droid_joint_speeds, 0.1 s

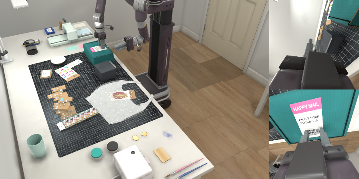R joints -35 68 18 66 1 28 35, 437 81 96, -1 0 -100, 0 -100 0, 40. L joints 36 57 84 61 -37 -101 -103, 399 274 163, 99 -1 -11, -11 1 -99, 14. Torso joints 839. Base. Camera 970 1635 1011, -36 -68 -64, -88 47 0

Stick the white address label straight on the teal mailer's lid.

[-0.02, -0.05, 0.00, 0.03, 0.00, 0.01, 0.02, 0.58, -0.01, 0.00, 0.00, 0.00, 0.01, 0.00, 0.00, 0.85, -0.001, 0.000, 0.000, 0.00]
